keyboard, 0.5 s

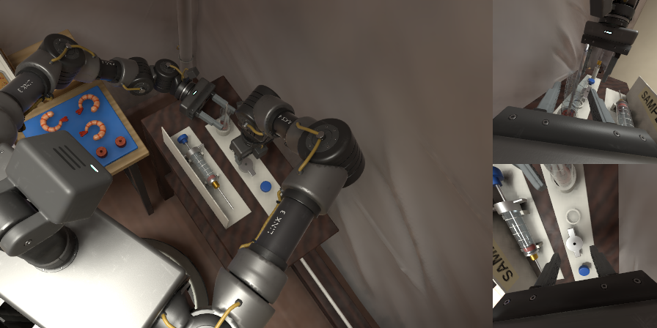R 124 1159 465, 0 100 0, 82 1 58, 56. L 58 1157 575, 84 10 -54, -54 0 -84, 52. Base. Camera 1248, 10 93 35, 99 -10 0

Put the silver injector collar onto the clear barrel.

R> f36 s3 q2
